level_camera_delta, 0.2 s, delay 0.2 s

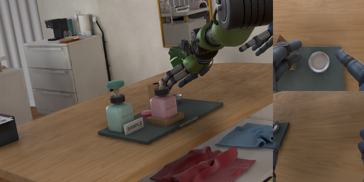R 349 275 1515, -78 55 31, 50 24 83, 126, tips 0 -75 146, 12 74 147, -12 74 147. L 76 335 1405, -64 62 45, 68 19 71, 54, tips 0 36 146, 12 -35 147, -12 -34 146. Base. Camera 407, -3 23 97, 99 14 0

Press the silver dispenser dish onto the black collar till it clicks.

R500500500500500500500 L500525499500500500501t500500500i500500500m500500500 B500500500
